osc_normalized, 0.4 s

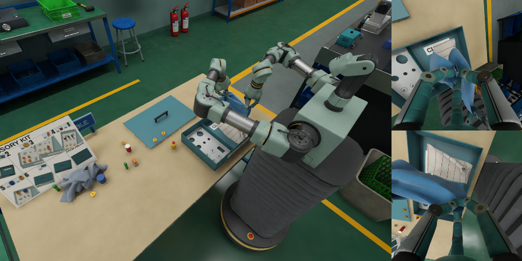R 368 -28 298, 4 -1 -100, -95 30 -4, 1, tips 0 -2 147, 7 5 148, -11 9 146. L 529 -20 294, -5 -41 -91, 22 -89 40, 3, tips 0 8 145, 7 -8 144, -9 -5 146. Base. Camera 18 794 1062, 42 -48 -77, -70 -71 5

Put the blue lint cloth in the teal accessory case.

[0.001, -0.001, 0.006, 0.000, 0.000, 0.000, 0.90, 0.000, 0.000, 0.000, 0.000, 0.000, 0.000, 0.000, 0.000, 0.000, -0.001, 0.001, -0.001, 0.000, 0.000, 0.000, 0.56, 0.000, 0.000, 0.000, 0.000, 0.000, 0.000, 0.000, 0.000, 0.000, 0.000, 0.000, 0.000]
